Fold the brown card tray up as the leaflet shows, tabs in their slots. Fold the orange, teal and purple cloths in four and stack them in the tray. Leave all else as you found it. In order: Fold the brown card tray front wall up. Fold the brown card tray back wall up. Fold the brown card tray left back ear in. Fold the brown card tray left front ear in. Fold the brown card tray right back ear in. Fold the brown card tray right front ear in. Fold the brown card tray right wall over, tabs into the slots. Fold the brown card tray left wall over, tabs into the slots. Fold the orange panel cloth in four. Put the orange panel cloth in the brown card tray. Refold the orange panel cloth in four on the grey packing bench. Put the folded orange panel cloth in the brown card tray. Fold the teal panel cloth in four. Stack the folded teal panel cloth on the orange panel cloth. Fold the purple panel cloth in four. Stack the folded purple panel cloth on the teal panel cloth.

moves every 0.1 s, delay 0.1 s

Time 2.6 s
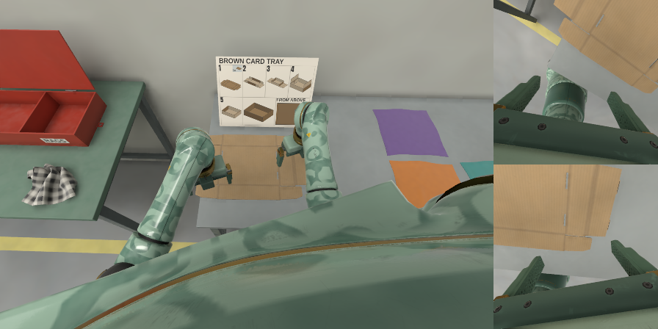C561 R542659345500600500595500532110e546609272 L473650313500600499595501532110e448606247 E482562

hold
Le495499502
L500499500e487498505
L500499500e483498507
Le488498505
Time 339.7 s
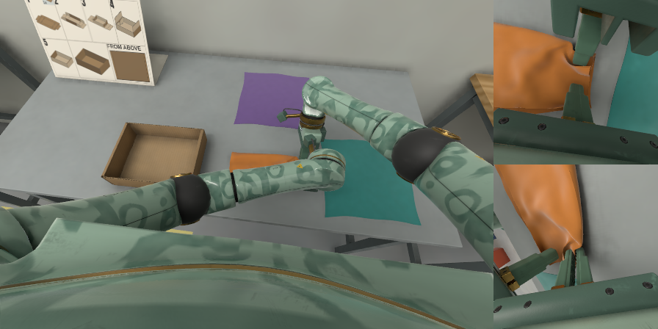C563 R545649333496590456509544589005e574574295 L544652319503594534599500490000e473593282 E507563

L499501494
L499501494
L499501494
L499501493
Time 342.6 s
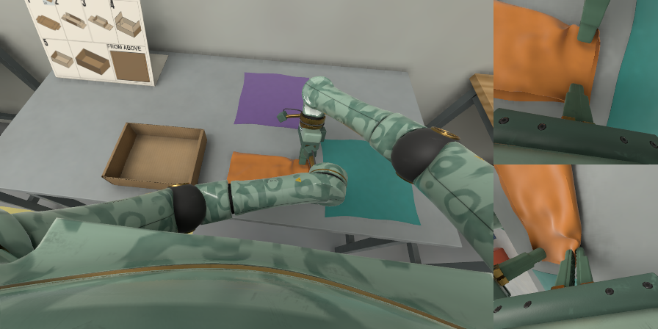C563 R545649333496590456509544589005e574574295 L543653311503594534599500490000e471596279 E507563

R500499499500500500508 L500499500
R500498498500500500506 L500497501
R500497497 L500496502
L500495503
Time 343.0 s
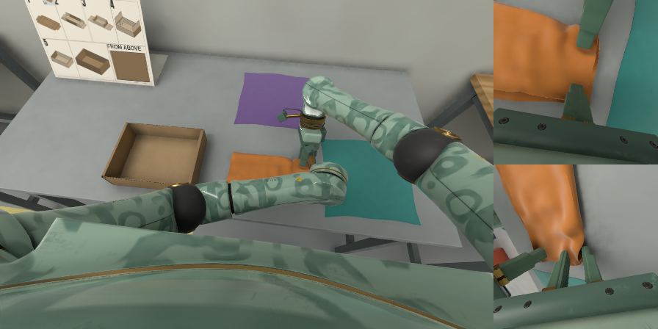C563 R545648333496590456509544589022e575574295 L543652312503594534599500490000e471596279 E507563

R500498502501500500500 L500494503
R500499505503500500500 L500492503500500500510
R500499508504500500500 L499490503500500500507
R501499509504500499500 L499489503500500500508
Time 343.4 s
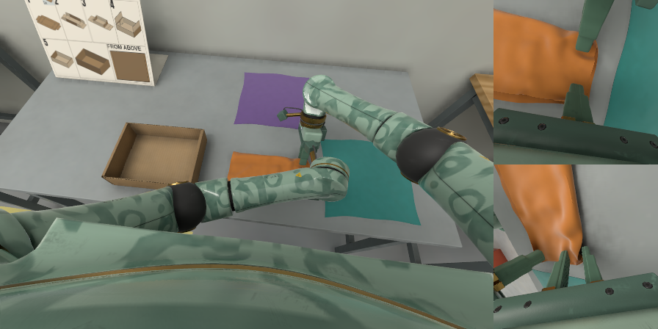C563 R545648334496591458509542590022e576574295 L543649313503594534599500490000e471595279 E507563

R501498510504500499500 L498490503
R501498511505500499500 L497491503500500500515
R501498510506500500500 L496494501
R501497507506500500503 L494496500500500500509
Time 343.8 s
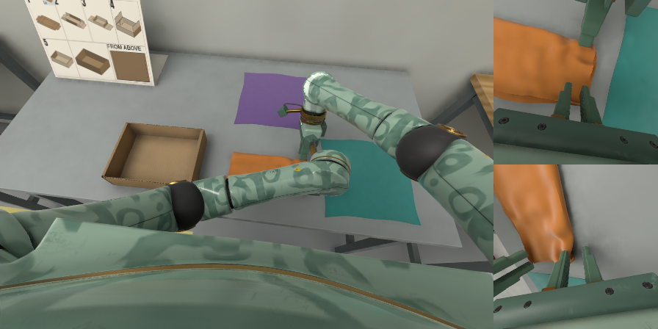C563 R545647339497593465509536593022e575573295 L542645314504594533599500490015e470595280 E507563

R501494504507500499500 L492496500499500500500
R500490501508500499506 L490496500499500500509
R499487498507500499500 L488497500499500501500
R500486497507500499503 L487497500499500501509e489503502
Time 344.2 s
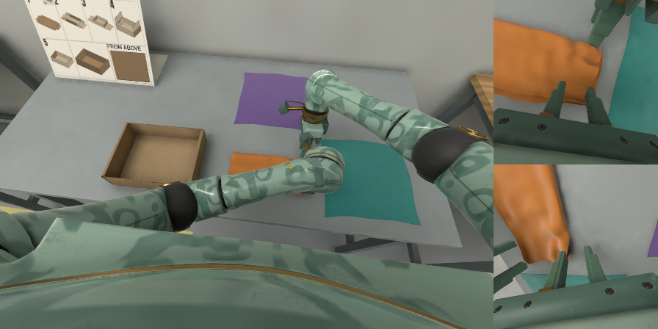C563 R546644340498597475510525596028e582572294 L538644314504595532599500489033e467597280 E507563

R500488498507500500500 L486498501499500500500e487503503
R499491499506499500504 L485498501499499500509
R498495499503493501500 L485498501499499500500
R497498499500487503504 L486499500499500500510
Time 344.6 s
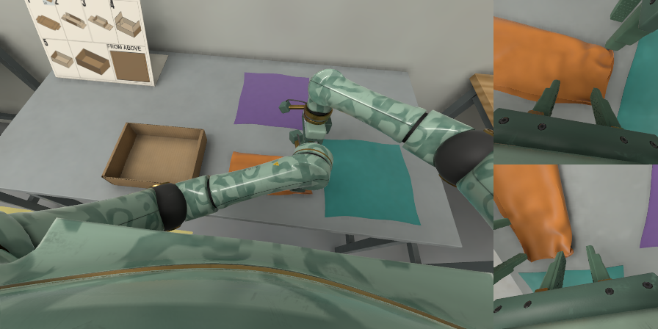C563 R545639340499599485508515599035e590571292 L532643315503595531599500490051e462599280 E507563

R495500499499484504500 L488500500
R493500499499483504503 L490499500499500500500
R491499499499483504500 L490500501498500501500
R489499499499483504504 L491500501498500501500
